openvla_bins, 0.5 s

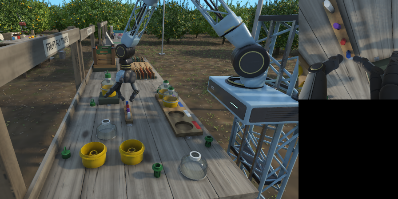R -134 -10 1145, -1 92 39, -97 -10 20, 29, tips 0 -27 176, 30 124 158, 0 25 178, -30 122 159. Base. Camera 518, 1 -92 -39

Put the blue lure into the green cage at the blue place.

128 140 134 127 129 128 0 128 136 128 128 128 128 128 120 128 128 128 128 128 128 128
